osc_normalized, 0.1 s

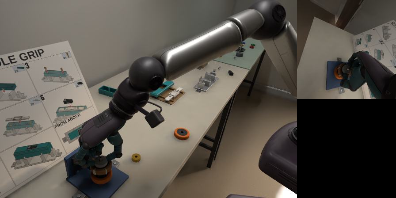R 348 597 863, 0 0 -100, 26 97 0, 14, tips 17 26 105, 18 67 107, 7 44 71, -10 40 63, -21 40 57. Base. Camera 20 760 1263, 63 -58 -52, -64 -76 7

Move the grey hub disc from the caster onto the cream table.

[0.000, 0.000, 0.047, 0.000, 0.000, 0.000, 1.00, 0.000, 0.000, 0.000, 0.000, 0.000, 0.000, 0.000, 0.000, 0.000, 0.000, 0.000, 0.000, -0.002, 0.000, -0.007, 0.000, 0.000, 0.000]
